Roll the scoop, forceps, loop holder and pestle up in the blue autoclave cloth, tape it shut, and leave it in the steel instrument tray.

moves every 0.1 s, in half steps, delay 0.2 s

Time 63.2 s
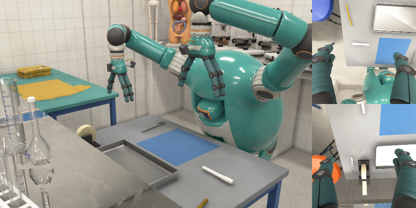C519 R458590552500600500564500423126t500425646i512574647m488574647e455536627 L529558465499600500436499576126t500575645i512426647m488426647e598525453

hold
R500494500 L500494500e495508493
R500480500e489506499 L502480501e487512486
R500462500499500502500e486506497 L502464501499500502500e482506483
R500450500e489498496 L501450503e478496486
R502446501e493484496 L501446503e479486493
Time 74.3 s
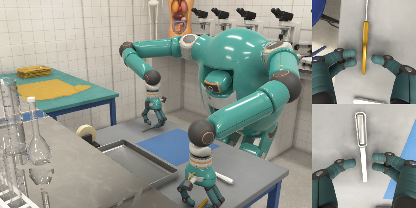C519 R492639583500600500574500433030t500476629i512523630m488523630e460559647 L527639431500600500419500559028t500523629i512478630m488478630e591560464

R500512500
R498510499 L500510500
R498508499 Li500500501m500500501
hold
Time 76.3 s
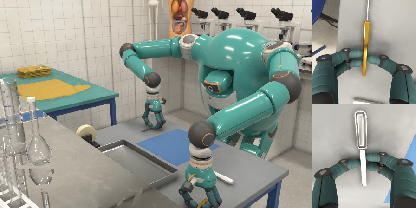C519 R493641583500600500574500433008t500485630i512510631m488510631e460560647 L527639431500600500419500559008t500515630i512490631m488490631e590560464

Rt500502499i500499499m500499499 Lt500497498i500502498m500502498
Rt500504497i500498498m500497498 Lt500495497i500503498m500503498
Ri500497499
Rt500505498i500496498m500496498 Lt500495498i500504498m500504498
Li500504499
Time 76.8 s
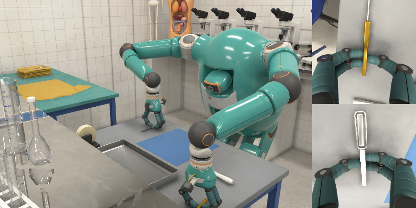C519 R493641583500600500574500433008t500485628i512511630m488510630e460560646 L527639431500600500419500559006t500514628i512491630m488491630e590560464

R500502500
L499502502
hold
L500504500
R500504500
L500502500
R500502500
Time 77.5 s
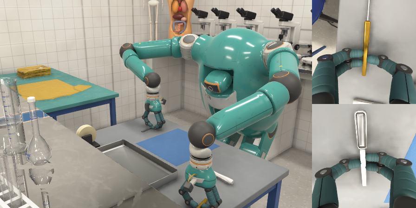C519 R493641583500600500574500433007t500485629i512510630m488510630e461560646 L527639431500600500419500559006t500514629i512491630m488491630e590560464

hold
L500504500
hold
L500502500
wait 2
R500482500 L500490500
R500462500 L500478500
R501448496500496500500 L498464499
R505444491500492500500 L500460500
R512454473500478500500 L500458503500498500500
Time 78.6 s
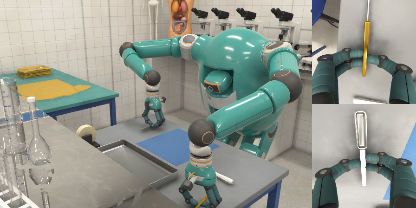C519 R493635583500600500575500434007t500485629i512510630m488510630e460557647 L527635431500600500419500559006t500514629i512491631m488491630e591557463

R520470454500464500500 L502460507500496500500i500505497
R526486435500450500500e493504418 L506470521501488498500
R529496425500442500500 L510480535500480500500
R533500420500438500500 L514490551500470500500
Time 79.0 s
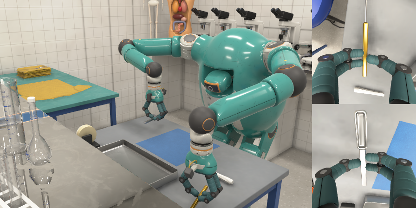C519 R496627574500600500589500454007t500485629i512510630m488510630e459555637 L527627434500600500417500556005t500513629i512492630m488492630e594553462

R534502422500438500500 L517496564500464500500
R533500420499438502500 L517498569500462500500
R532500422499438502500 L519500568500462500500
R533500420500438500500 L519500568503462500500
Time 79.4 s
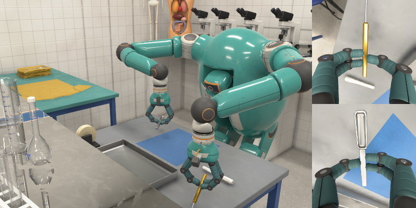C519 R502627559500600500600500492007t500485629i512510630m488510630e460558617 L530626445500600499407500537005t500513629i512492630m488492630e601549461

R533500423500440500500 L519500568503462500500
R532500425499440502500e529496422 L519500568500462500500
R529504428499442502500e531496429 L517500569500460500500
R523512441500454500500 L517500569500460500500
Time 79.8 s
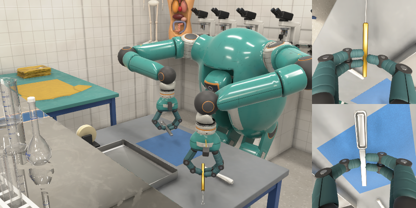C519 R510628540500600500591500542007t500485629i512510630m488510630e466559599 L535626461500600500400500507005t500513629i512492630m488492630e606547460

R518524457498468499500 L519500568501460498500e508490499
R510536479497482500500 L519500568501462498500e503490500
R504542493 L517498569500462500500t500495497i500504498m500503499
R501540498 L517500569500462500500
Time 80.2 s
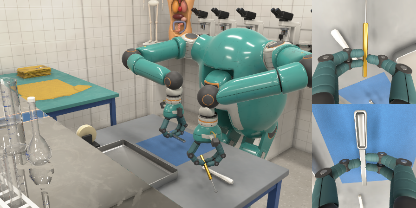C519 R514631530500600500578500563007t500485629i512510630m488510630e471562590 L538626474500600500402500481005t500513629i512492630m488492630e608545460

R500534500t500503498i500497499m500497499 L517500569502462501500
R500522500500500500500t500501500i500499500m500499500 L517500569502460501500
R500510500t500499500i500501500m500501500 L517500567501462498500
Rt500498500i500502500m500502500 L515500557501468498500
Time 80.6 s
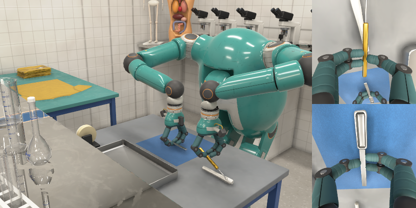C519 R514639530500600500577500564008t500485629i512511630m488510630e472566589 L542626491499600500412499452004t500513629i512492630m488492630e607546460

Rt500497499i500503499m500503499 L512500544500474500500
Rt500497500i500505500m500505500 L507500526500484500500
Rt500498500m500505500 L502500510
Ri500503501
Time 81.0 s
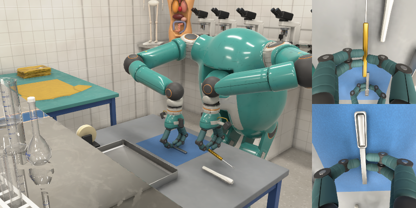C519 R514640530500600500577500564013t500482629i512513630m488513630e472566590 L545626500500600500423499437004t500513629i512492630m488492630e604547460

hold
Ri500501500
Ri500501500
R500498500
R500482500
R500462500
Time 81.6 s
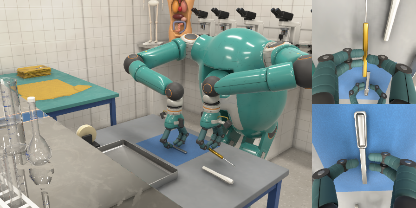C519 R514640530500600500577500564019t500481629i512517630m488517630e472566590 L545626500500600500423500436004t500513629i512492630m488492630e604547460

R499444502
R494436500500498500500 L496500505
R478442505500488500500 L479500525e466500506
R457456511500476500500t500497500i500504500m500504500 L460500547e439504511
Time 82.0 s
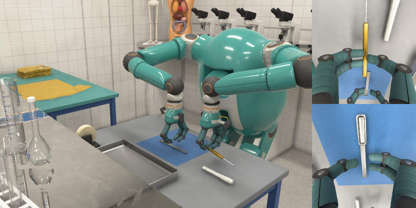C519 R514631530500600500577500564019t500481629i512517630m488517630e470560590 L545626500500600500423500436004t500513629i512492630m488492630e604547460

R425474518500460500500 L442500572e412514520
R400488523502444501500 L432500584e395520532
R383496524502436501500 L426498592e387518544
R379502526500434500500 L427500593e393516553
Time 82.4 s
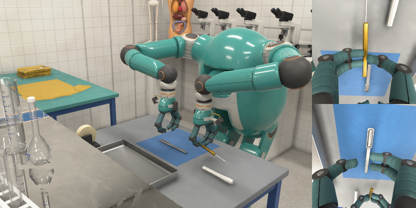C519 R502622533500600499560501580024t500479629i512520630m488520630e465555599 L536626512500600500423500436004t500513629i512492630m488492630e586549465

R377500528500432500500 L427500590e400514560
R379500529500432500500 L431502586e410514563
R379502529500432500500 L444512570e430518556
R379498526499432502500 L459520552e453518544
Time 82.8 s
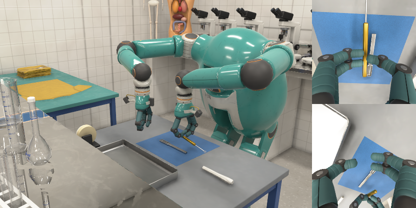C519 R476622539500600500516500599025t500478629i512521631m488521630e461553612 L520626531500600500423500436004t500513629i512492630m488492630e565553477

R379500526500430503500 L480534527
R379498526500430503500 L491540511i500503499m500502500
R380502527500432503500 L499538502t500498499i500501500m500501500
R386504524499436502500 L501528498t500501500i500499500m500499500
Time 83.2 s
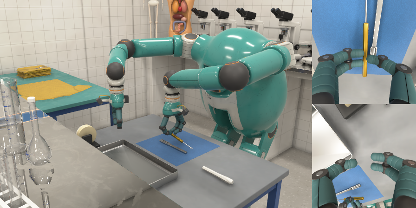C519 R450622545500600500467500594025t500478629i512521631m488521630e460552618 L512631540500600500423500436004t500513629i512492630m488492630e558558484

R404514521499444502500 L501514498t500503500i500498500m500498500
R429526516502458501500 L500506500t500504500i500496500m500496500
R458540509502476501500 L500498500t500505500i500492500m500492500
R483552501499490502500 L500492500i500493500
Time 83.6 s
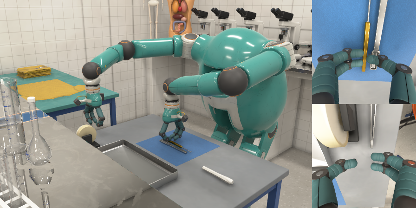C519 R426625550501600500429500570025t500478629i512521631m488521630e460555616 L512636540500600500423500436009t500516629i512490630m488490630e558560484

R497550500499496502500 L500478500m500495500
R500540500 L503464497
R500522500 L511456481
L522460458t500503500i500496500m500496500
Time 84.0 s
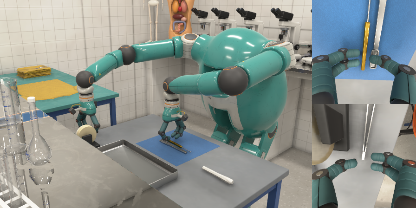C519 R424635551500600500425500566025t500478629i512521631m488521630e461560614 L513632540500600500423500436019t500519629i512483630m488483630e558558484

R501500498 L537474432t500506500i500493500m500493500
L550488406500502500500
L557496394e595480436
L560498388e603478443
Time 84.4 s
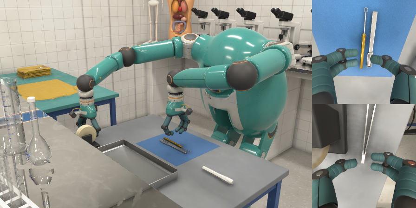C519 R424636551500600500425500566025t500478629i512521631m488521630e461561614 L518626530500600500423500436027t500523629i512479630m488478630e570553473

L561500390e605480452
L561502390500502497500e606482461
L561502390e605482471
L560500388500502500500e606482479
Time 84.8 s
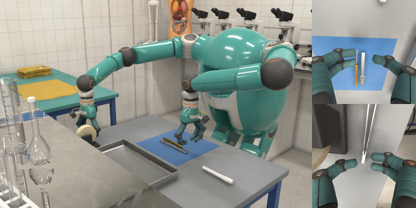C519 R424636551500600500425500566025t500478629i512521631m488521630e461561614 L533626503500600500422500437032t500525629i512476630m488476631e593548463

L557502391e593482489
L555508400
L542518423498502499500
L529530446
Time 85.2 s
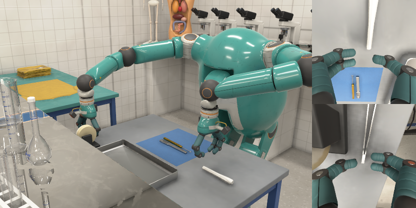C519 R424636551500600500425500566025t500478629i512521631m488521630e461561614 L545626480499600501422500438032t500525629i512476630m488476631e613545460

L515538473
L506538490
L500524500
hold
